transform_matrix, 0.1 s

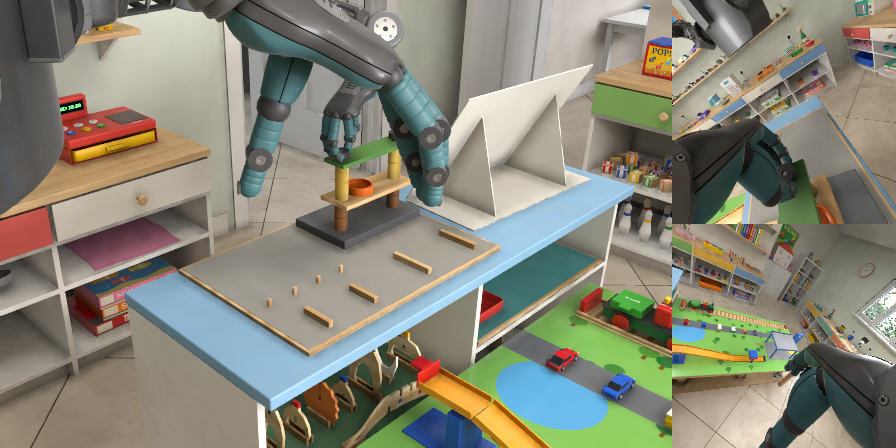R 388 -361 485, 0 0 -100, 100 0 0, 96, tips 15 -12 123, 21 106 124, 4 106 125, -13 107 122. L 461 470 190, 1 -1 -100, 62 78 0, 22, tips 16 -28 124, 24 -64 125, 6 -65 126, -10 -43 56. Base. Camera 351 -829 682, 7 89 -44, 100 -7 1
right matrix: -0.001 1.000 -0.001 0.388 1.000 0.001 0.000 -0.361 0.000 -0.001 -1.000 0.485; gripper: 0.096; thumb: 0.015 -0.012 0.123; index: 0.021 0.106 0.124; middle: 0.004 0.106 0.125; ring: -0.013 0.107 0.122
left matrix: -0.784 0.621 0.006 0.461 0.621 0.784 -0.006 0.470 -0.008 -0.001 -1.000 0.190; gripper: 0.022; thumb: 0.016 -0.028 0.124; index: 0.024 -0.064 0.125; middle: 0.006 -0.065 0.126; ring: -0.010 -0.043 0.056
base: 0.000 0.000 0.000

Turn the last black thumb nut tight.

right matrix: -0.001 1.000 0.000 0.388 1.000 0.001 0.001 -0.361 0.001 0.000 -1.000 0.485
left matrix: -0.436 0.900 -0.002 0.460 0.900 0.436 0.004 0.469 0.004 0.000 -1.000 0.190; gripper: 0.007; thumb: 0.014 -0.038 0.121; index: 0.023 -0.061 0.124; middle: 0.006 -0.059 0.124
